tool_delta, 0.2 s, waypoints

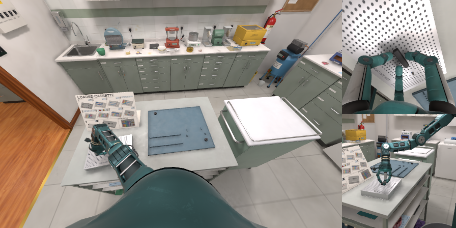R -433 772 301, 2 100 9, 77 -8 64, 34, tips 0 -25 152, 22 12 152, -22 13 152. Base. Camera 828, 0 78 63, 100 0 0

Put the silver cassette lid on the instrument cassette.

R499500503500500500502t500497501i500500500m501500500 B500500500
